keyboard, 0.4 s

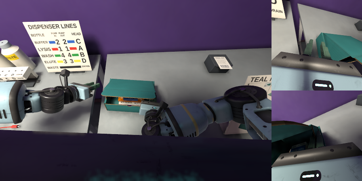R 85 476 307, 10 19 98, 99 11 -13, 2. L -209 467 353, 41 54 74, 91 -20 -36, 26. Base. Head 2 56. Camera 591, 0 83 56, 100 0 0

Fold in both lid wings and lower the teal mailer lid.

R> x2 L> d18 r18 w40 k10 e12 l1 z54
